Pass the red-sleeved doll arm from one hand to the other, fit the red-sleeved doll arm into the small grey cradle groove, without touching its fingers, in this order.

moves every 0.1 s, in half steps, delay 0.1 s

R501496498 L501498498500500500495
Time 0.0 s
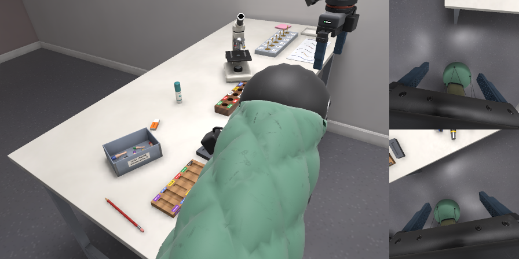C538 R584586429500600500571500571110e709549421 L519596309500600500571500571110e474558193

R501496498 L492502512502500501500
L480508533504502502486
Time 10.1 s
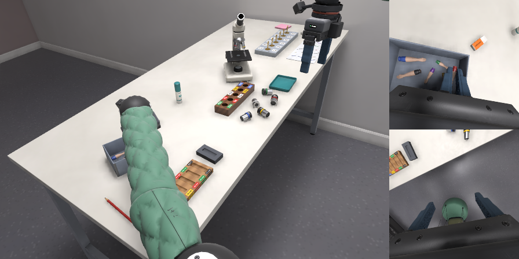C538 R572592429489599487571517569092e703553423 L445645434488585552587484547009e497593286

R435528496479504517500 L500440487503498493500
R435528498480504519493 L517462488509496485500
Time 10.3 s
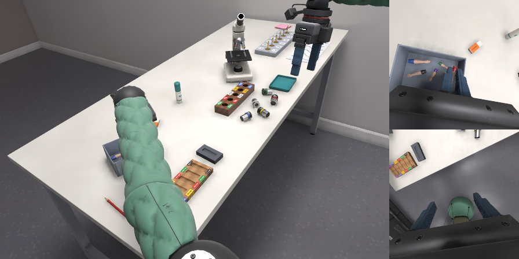C538 R565595429483596479570527566085e699557424 L444638433489585552586482547009e496591284

R435526498480502519500 L528474487513494477500e494512493
R433526497480502519492 L532468484515492472500
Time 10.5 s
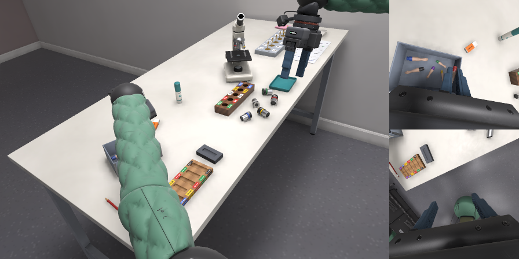C538 R557599429476593471569537563078e695561425 L447636432495583556583473548009e493591280

R435524496481504517500e446540508 L536464484518492471500
R435526496478504518493e444542507 L537466482519492469500
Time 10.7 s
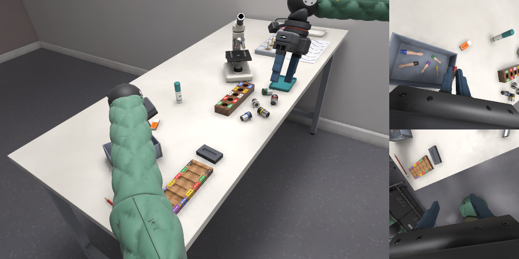C538 R550602429471589465567545559070e691565425 L451632431501579561578462549009e490592275

R435526498478502518500 L538470480517492468500
R436528501478502518492 L539474483517494468500
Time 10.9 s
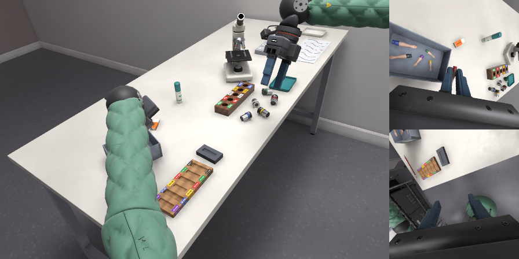C538 R543605429465584458564554554063e687569426 L455630429508575566572450548009e487595270

R435524498481504517500 L540476486517494468500
R436524499481504517493 L537480482517492468500
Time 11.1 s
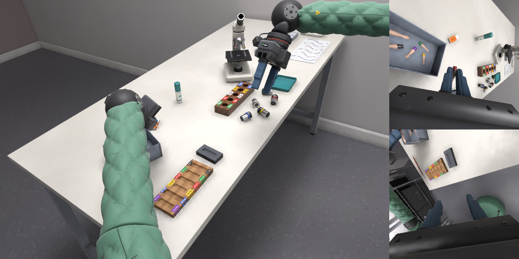C538 R536608429459578452561562549055e683574426 L459627428515569571564439547009e485598266

R435522498480502519500 L537478482518492471500
R435526498478502518493 L534482483518492471500e497544479
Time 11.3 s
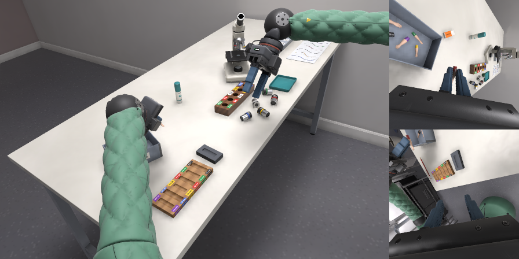C538 R529611429454571447557570543048e678579426 L463625426519563575555430544009e483602261

R435524498479504517500 L535486486519494469500
R436522501481504517492e434556489 L534488485517494468500
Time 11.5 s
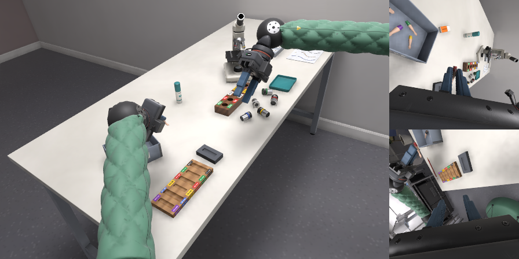C538 R522614429449563442553576537041e673585426 L466624425524555580546421541009e482606257

R436524501480504519500e426558488 L534490485517492468500
R436524501478504518493 L532488484517492468500
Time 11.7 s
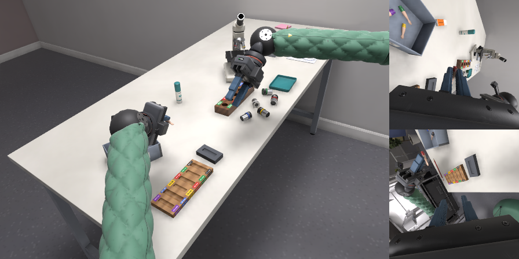C538 R515616430445555438548582530033e667590425 L470623424527547584535414537009e482611253

R436524499478504518500 L534490483519492469500
R437524497481504517494 L534496483518492471500
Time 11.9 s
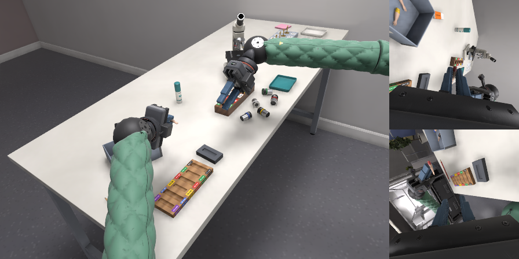C538 R508619430441546434543587523026e661596423 L473623422529539587524408532009e482616250

R439520494480504519500 L534496483519492469500
R444512487478502518500 L534496485516492470500
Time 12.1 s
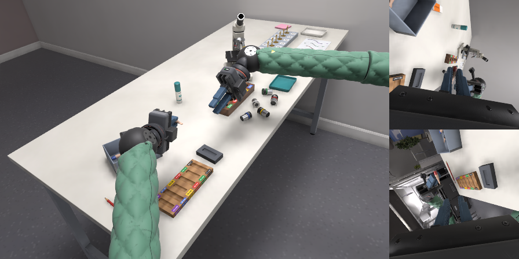C538 R501622430437537432537592516020e655602421 L477622421530529591513404527009e482622246

R451510482479502517500 L534498483516492470500
R457504478482504516500 L534496483518492471500e519570491
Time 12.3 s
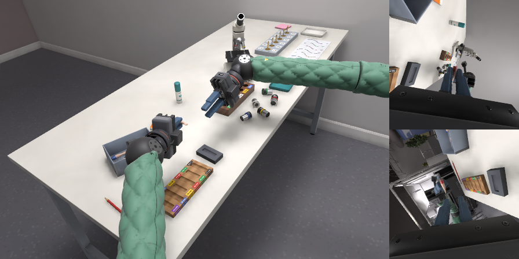C538 R496623428435527429532595508020e650608419 L480622419530521593501402521009e483628243

R468500478484504515500e452544475 L532498484518494471500e521570492
R474498479484502515497e456538477 L528496487516494475500e525566498
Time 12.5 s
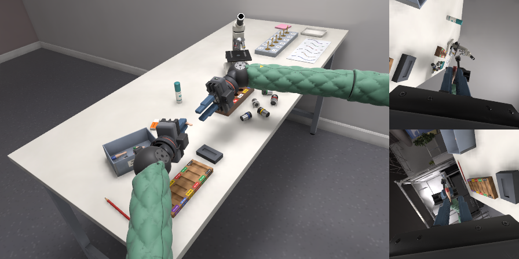C538 R492624426433520429527596501020e648613417 L484623417529511595490402515009e484634240

R478494481485502513497 L523498489512494479500
R483496483489502508500 L517498492509496486500
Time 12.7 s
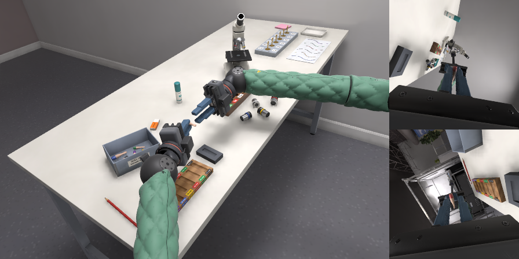C538 R489624424432512428522597496017e646616416 L486623416528504596482402510009e485638239

R492496489 L509498495
L505496498501500498500
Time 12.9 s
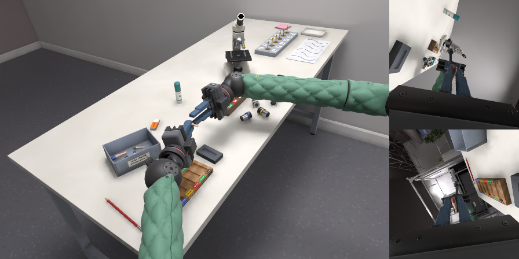C538 R488624423431510428520598494017e645617415 L487623416527502596479403508009e486641238

hold
hold
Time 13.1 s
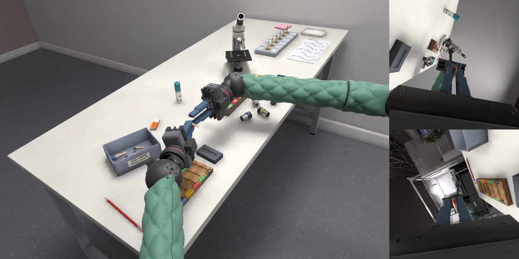C538 R488624423431510428520598494017e645617415 L487623416527502596478403508009e486640238

hold
L501496498
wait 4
R504494495 L504496500
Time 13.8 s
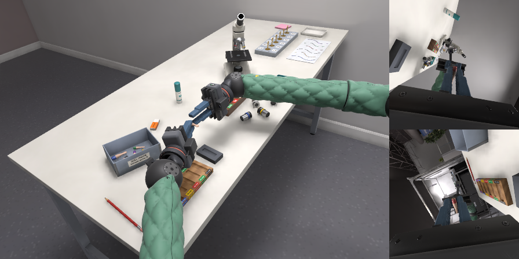C538 R488624423431510428520598494017e645617415 L487623416527502596479403508009e486640238

hold
hold
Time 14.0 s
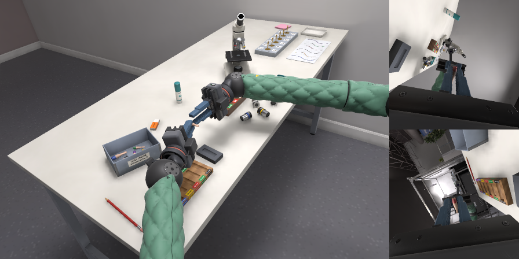C538 R488623422431510428520598494017e646617415 L487623416527502596479403508009e486640239

R501496498
hold
R501496498499500502500
R497494492
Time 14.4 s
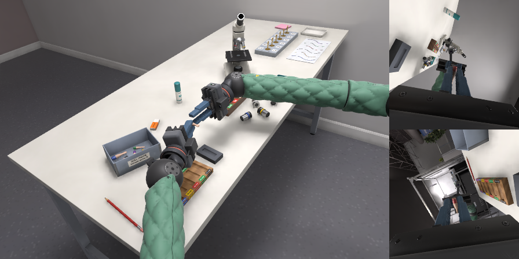C538 R488623422431510428520598494017e645617415 L487623416527502596479403508009e486640239

R491494482
R488496479
